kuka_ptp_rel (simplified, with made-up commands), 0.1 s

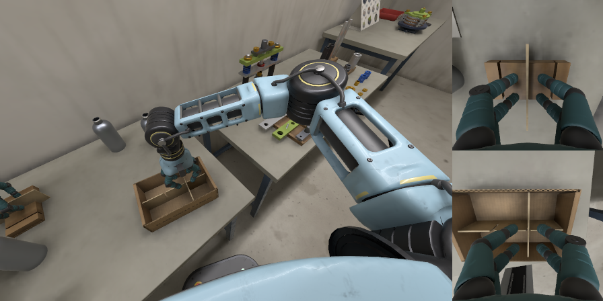R joints 96 10 -104 95 -86 77 -19, 411 37 103, 1 0 -100, 22 -98 0, 29, tips 19 -22 131, 19 22 131, -19 23 131, -19 -22 131. L joints 86 64 -104 51 -80 75 10, 494 573 54, 0 1 -100, 91 41 0, 29, tips 19 23 131, 19 -22 131, -19 -22 131, -19 22 130. Torso joints 661. Base. Camera 126 -19 574, 59 -18 -79, -28 -96 0

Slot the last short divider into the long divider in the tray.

R: GRIP(28.8)
L: PTP_REL {A1 -0.03, A2 -0.04, A3 0.02, A4 -0.14, A5 0.04, A6 0.01, A7 -0.10}
L: GRIP(29.5)
